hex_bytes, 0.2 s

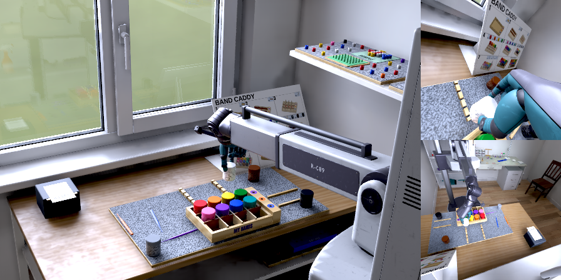R 86 858 1689, 0 100 0, 44 0 90, 18, tips 15 19 122, 16 71 123, 7 31 74, -8 28 68, -17 30 58. Base. Camera 1000, 1 41 91, 100 -3 0

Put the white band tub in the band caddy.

71D54580880A80890EF7F8008008008008008008018057EE8018057E9800800800800800800
